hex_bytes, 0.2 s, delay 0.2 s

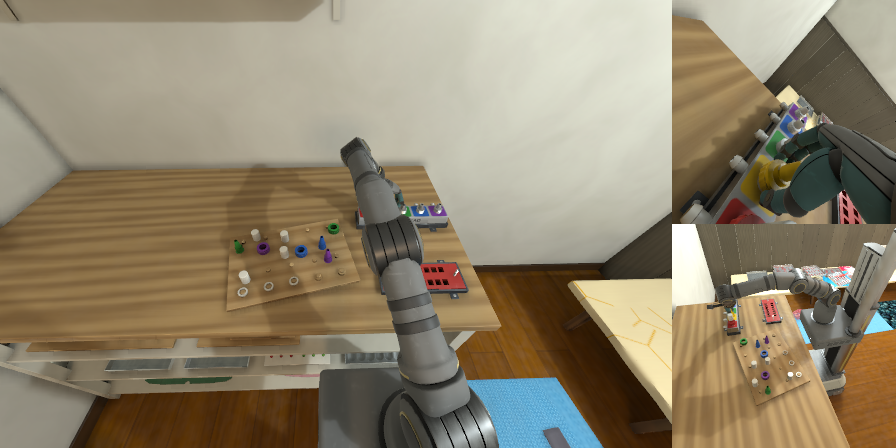R 156 516 581, 0 100 0, 100 0 -2, 31, tips 12 17 105, 20 60 105, 4 60 104. Base. Camera 584, 0 72 70, 100 0 0

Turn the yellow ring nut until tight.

7FD7F88057FF7FC32B88B8037ED800800800800800800800800800800
